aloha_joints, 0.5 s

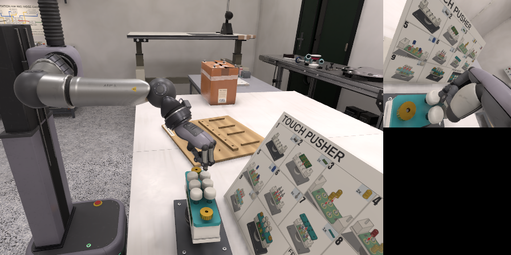R joints 126 85 53 77 -116 -57 49, 494 -581 903, 9 -5 -99, 67 -74 10, 0, tips 18 37 67, 14 41 105, 5 37 62, -8 34 55. Torso joints 683. Base. Camera 362 -1067 1220, 19 90 -39, 98 -20 2
[2.203, 1.481, 0.919, 1.352, -2.030, -0.988, 0.855, 0.00, 0.018, 0.037, 0.067, 0.014, 0.041, 0.105, 0.005, 0.037, 0.062, -0.008, 0.034, 0.055, 0.683, 0.000, 0.000, 0.000]

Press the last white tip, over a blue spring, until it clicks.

[2.226, 1.479, 0.934, 1.351, -2.025, -1.021, 0.835, 0.00, 0.018, 0.037, 0.067, 0.014, 0.040, 0.105, 0.005, 0.036, 0.063, -0.009, 0.034, 0.056, 0.684, 0.000, 0.000, 0.000]
